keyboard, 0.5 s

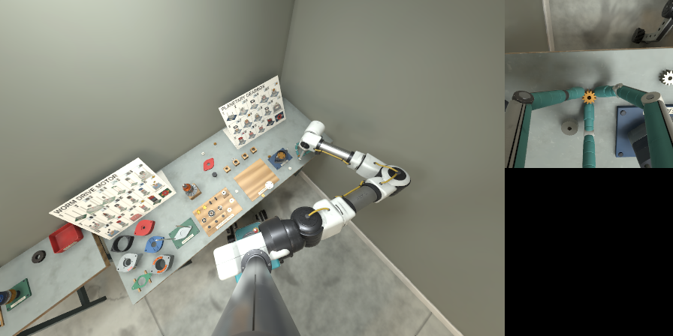R 305 1001 470, 0 100 0, -99 0 -12, 16, tips 0 -14 200, 12 8 199, -13 8 199. Base. Camera 1013, 0 93 36, 100 1 0

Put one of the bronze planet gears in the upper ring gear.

> a9 r49 s2 q1 x15
